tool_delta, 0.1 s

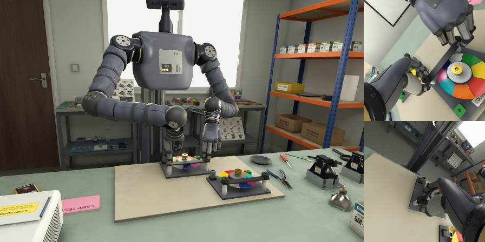R -36 363 823, 0 100 0, -9 0 100, 21, tips 15 28 124, 24 64 125, 7 65 125, -9 40 66, -21 39 59. L 113 363 868, -1 100 1, 9 -1 100, 22, tips 15 -29 124, 23 -65 125, 7 -66 125, -9 -40 66, -22 -39 59. Base. Camera 444, 1 24 97, 100 -3 0

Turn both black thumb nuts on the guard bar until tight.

R499501500499501500497t500499500i500498500m500499500r500500500l500500500 L500500500501499499499t500501500i500504500m500498500r500500500l500500499 B500500500
